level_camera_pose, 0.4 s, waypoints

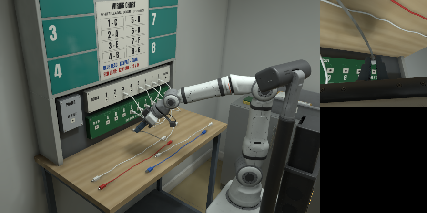R -86 643 1183, -66 74 14, -20 0 -98, 11. Base. Camera 774, 1 41 91, 100 -2 0
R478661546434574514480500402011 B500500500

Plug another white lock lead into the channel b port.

R475664558442574534449500414000
